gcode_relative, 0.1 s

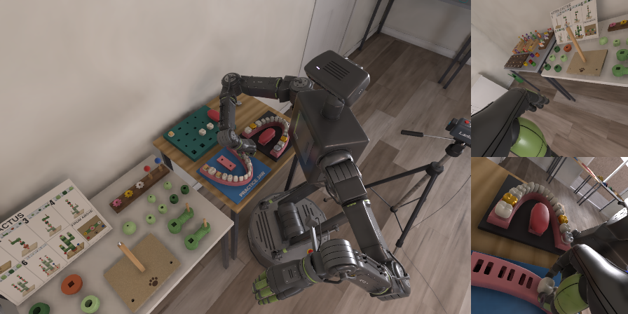R 282 -147 63, 0 1 -100, -96 -28 0, 11, tips 15 29 124, 15 65 125, 6 45 63, -10 42 57, -22 42 51. L 334 487 327, 0 0 -100, -100 0 0, 96, tips 15 12 123, 21 -106 124, 4 -106 125, -13 -107 122, -28 -104 102. Base. Camera 487 647 1124, -12 -59 -80, -98 18 1

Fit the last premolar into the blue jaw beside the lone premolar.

T1 G91 G1 X0.0 Y-0.3 Z-2.7 A0.0 B0.0 C0.0 S0.0
